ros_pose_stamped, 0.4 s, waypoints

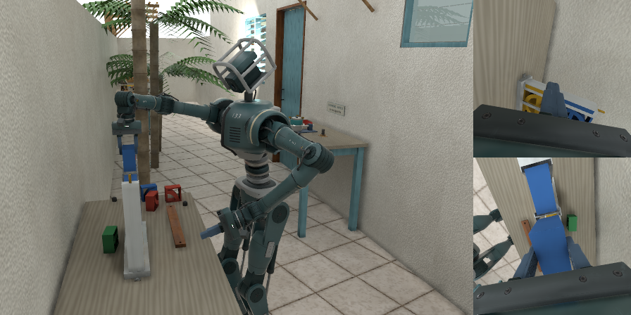R 568 -23 469, 0 0 -100, 98 -21 0, 48. L 403 345 225, 91 -24 -34, 33 -10 94, 0. Base. Camera 880 1500 865, -45 -85 -27, -89 47 0
right_pose: {position: {x: 0.5679, y: -0.0233, z: 0.4689}, orientation: {x: -0.778, y: -0.629, z: -0.003, w: 0.000}}
right_gripper: {position: 0.0479}
left_pose: {position: {x: 0.4026, y: 0.3455, z: 0.2251}, orientation: {x: 0.651, y: 0.498, z: 0.353, w: 0.453}}
left_gripper: {position: 0.0000}
base: {forward: 0.0000, left: 0.0000, turn_left: 0.000}

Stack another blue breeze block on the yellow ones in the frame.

right_pose: {position: {x: 0.5655, y: -0.0231, z: 0.3410}, orientation: {x: -0.780, y: -0.626, z: -0.006, w: 0.002}}
right_gripper: {position: 0.0379}
left_pose: {position: {x: 0.4023, y: 0.3455, z: 0.2253}, orientation: {x: 0.650, y: 0.497, z: 0.353, w: 0.453}}
base: {forward: -0.0001, left: -0.0002, turn_left: 0.000}
